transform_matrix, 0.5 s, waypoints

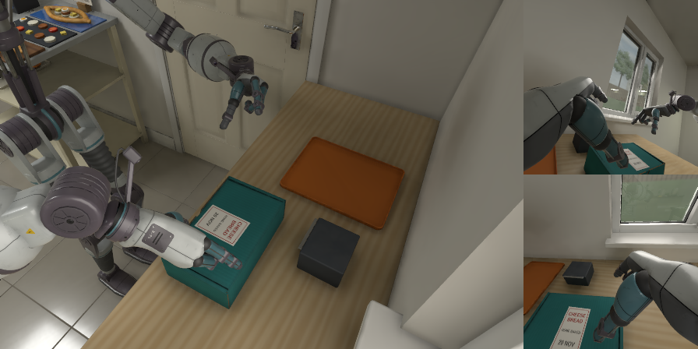R 682 -192 200, 9 53 -84, 98 -20 -2, 85, tips 21 -14 152, 21 129 153, 9 55 93. L 570 147 236, 20 -93 -32, -76 5 -65, 85, tips 21 14 152, 21 -129 153, 9 -54 92. Base. Camera 919 -467 783, -28 61 -74, 89 45 3
right matrix: 0.178 0.980 0.087 0.682 0.824 -0.197 0.531 -0.192 0.538 -0.023 -0.843 0.200; gripper: 0.085; thumb: 0.021 -0.014 0.152; index: 0.021 0.129 0.153; middle: 0.009 0.055 0.093
left matrix: -0.617 -0.761 0.202 0.570 -0.371 0.055 -0.927 0.147 0.694 -0.647 -0.316 0.236; gripper: 0.085; thumb: 0.021 0.014 0.152; index: 0.021 -0.129 0.153; middle: 0.009 -0.054 0.092
base: 0.000 0.000 0.000

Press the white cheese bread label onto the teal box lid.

done
